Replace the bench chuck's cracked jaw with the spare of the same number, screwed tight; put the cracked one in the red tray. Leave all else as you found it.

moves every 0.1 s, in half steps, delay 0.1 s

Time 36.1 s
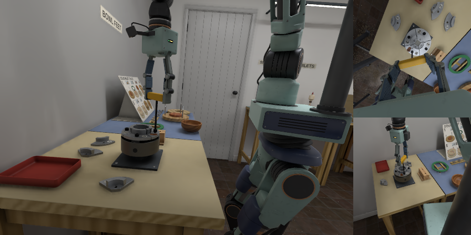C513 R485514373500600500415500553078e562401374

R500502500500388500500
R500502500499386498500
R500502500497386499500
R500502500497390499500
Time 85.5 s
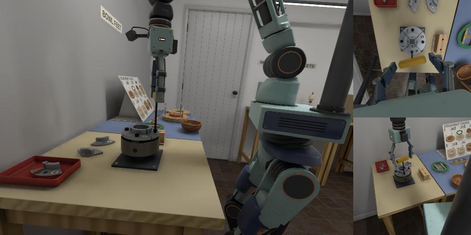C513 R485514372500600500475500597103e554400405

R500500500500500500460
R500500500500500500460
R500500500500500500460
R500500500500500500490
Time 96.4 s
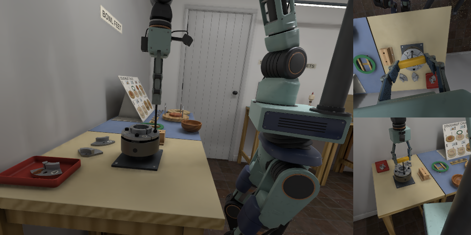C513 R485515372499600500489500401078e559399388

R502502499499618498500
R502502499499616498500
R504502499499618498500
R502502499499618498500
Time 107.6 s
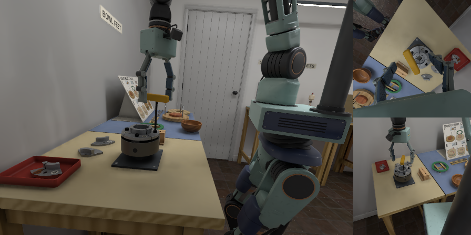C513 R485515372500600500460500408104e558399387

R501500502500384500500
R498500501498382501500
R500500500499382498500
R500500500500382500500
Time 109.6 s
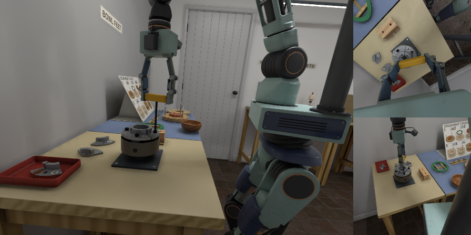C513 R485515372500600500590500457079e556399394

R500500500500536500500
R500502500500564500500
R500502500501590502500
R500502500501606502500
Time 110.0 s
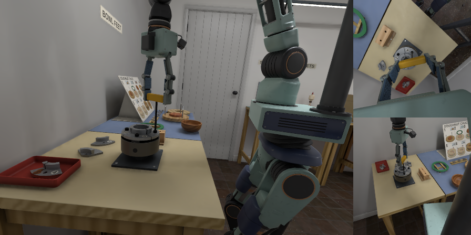C513 R485515372500600500562500422079e557399392

R500502500500612500500
R500502500500612500500
R500502500502612499500e505502474
R500502500502610499500
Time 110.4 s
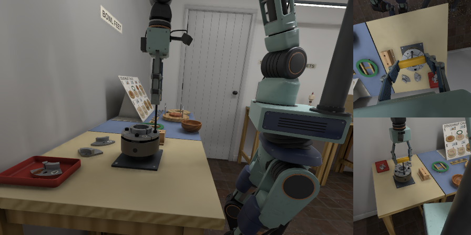C513 R485515372500600499483499401079e558399388

R500502500502612499500
R501502502502612499500
R501502502502612499500
R503502501502612499500
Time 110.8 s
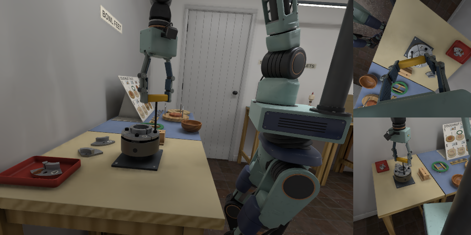C513 R485515372500600499415500448079e559399384

R502502499502610499500
R502502499502600499500
R500502500501580497500
R500502500501552497500
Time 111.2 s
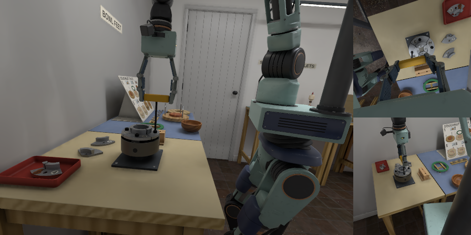C513 R485515372499600499401499515079e560399381

R500502500501526497500
hold
hold
R502502499501490497500
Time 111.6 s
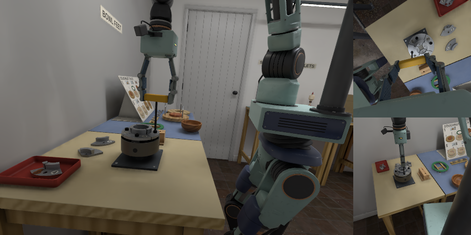C513 R485515372499600500403499525079e560400381

R502500499501478497500
R500494500501482497500
R501488502
R501480502
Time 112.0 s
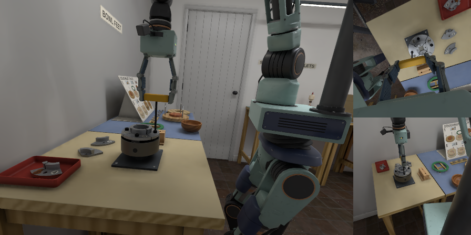C513 R485514372500600500401500514079e560399381

R499474507500498500500
R489472530500486500500
R478474558500474500500
R472490580498466501500
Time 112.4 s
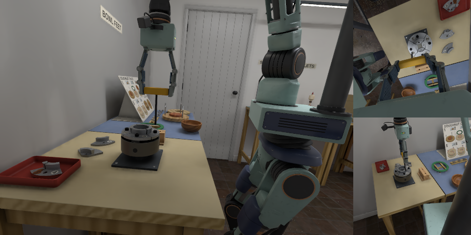C513 R483509379500600500400500504079e561399384

R470510587500464500500
R469532584500464500500
R472548576500466500500
R475558572500470500500
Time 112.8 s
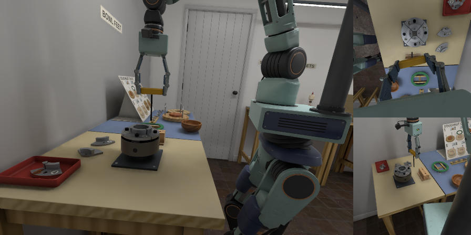C513 R477515397501600499403501477079e552402390

R476556568501472502500
R481546555501476502500
R487530538501484502500
R495516519
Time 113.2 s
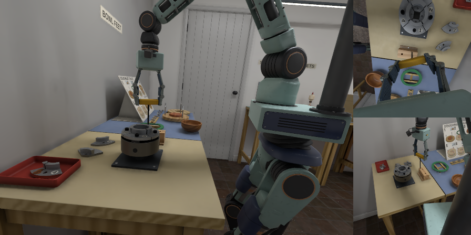C513 R472525409500600500408500461079e544406394

R500504504500498500500
R500498500
hold
hold
R500500506
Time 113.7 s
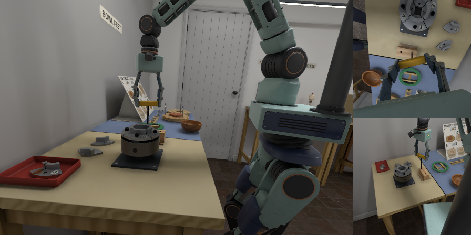C513 R472526410500600500408500460079e543407395

R499502513
R500504515
R498506512
R500506504
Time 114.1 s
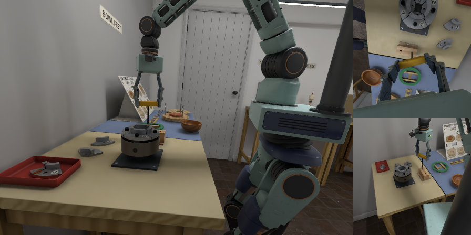C513 R472527413500600499408500460079e542407396

R499508503
R500518500
R500530500
R500540500
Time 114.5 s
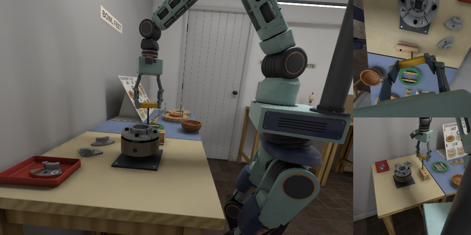C513 R472530413500600500408500460079e540409396

R500540500e482516492
R500534500
R500522500
R500510500
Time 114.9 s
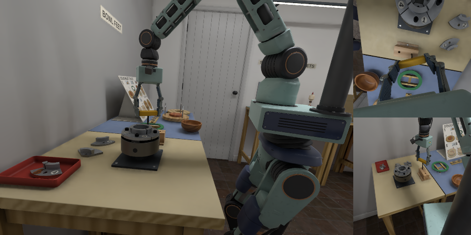C513 R472538413500600500408500460079e537412395

hold
hold
R500500500500500500525
hold
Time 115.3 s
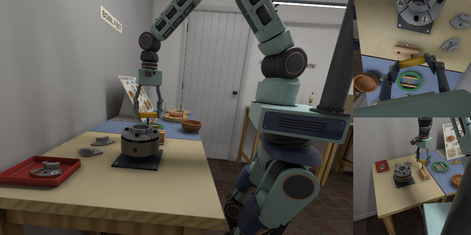C513 R472539413500600500408500460079e537412395

hold
hold
hold
hold
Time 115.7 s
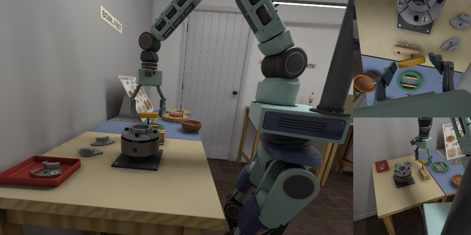C513 R472539413500600500408500460104e537412395

R500498500
R500490500
R500480500
R500468500
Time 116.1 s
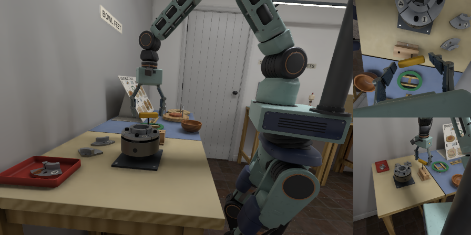C513 R472536413500600500408500460104e538411395

R502456499
R514442498
R532432498
R550434495
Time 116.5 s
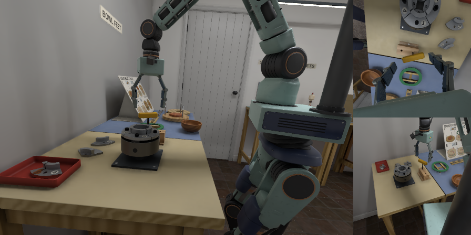C513 R475524413500600500408500460104e546405395

R562446494
R569456494
R567462495
R554470495
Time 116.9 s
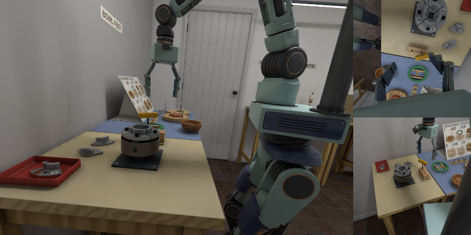C513 R489514412499600500408499460104e562396396

R537480496
R516492498
R504498500
hold
